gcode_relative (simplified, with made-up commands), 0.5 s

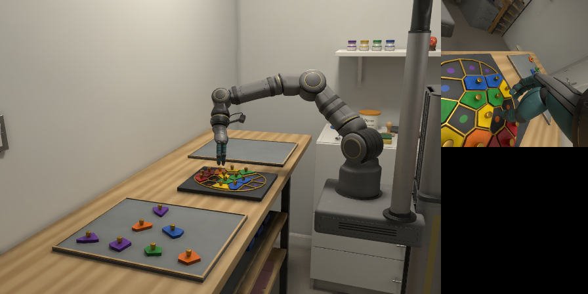R 496 124 91, 4 3 -100, -29 96 2, 33, tips 12 16 105, 20 62 105, 6 62 105. Base. Camera 29 1334 512, 35 -90 -28, -93 -36 -2

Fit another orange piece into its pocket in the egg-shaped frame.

G91 G1 X-0.1 Y0.9 Z0.0 A0.0 B0.0 C0.0 S32.9
M100 (base) -1.4 110.4 0.1
